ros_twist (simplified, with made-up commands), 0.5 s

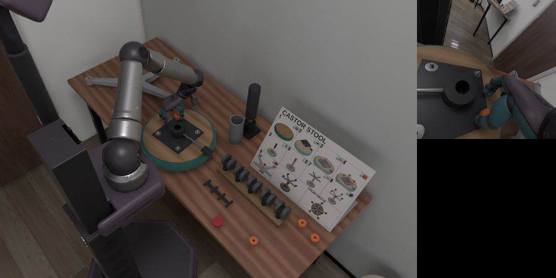R 440 261 92, 0 0 -100, -89 45 0, 52, tips 15 9 125, 24 76 125, 6 76 125, -10 40 66, -22 39 59. Base. Camera -192 -673 1307, 43 47 -77, 74 -67 1

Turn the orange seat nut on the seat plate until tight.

twist: {linear: {x: 0.022, y: 0.060, z: -0.001}, angular: {x: 0.00, y: 0.00, z: 0.00}}
gripper: {position: 0.041}
thumb: {thumb_x: -0.002, thumb_y: 0.013, thumb_z: -0.002}
index: {index_x: 0.000, index_y: 0.000, index_z: 0.000}
middle: {middle_x: 0.000, middle_y: 0.000, middle_z: 0.000}
ring: {ring_x: 0.000, ring_y: 0.000, ring_z: 0.000}
little: {little_x: 0.000, little_y: 0.000, little_z: 0.000}
cmd_vel: {linear: {x: -0.001, y: -0.001}, angular: {z: 0.001}}
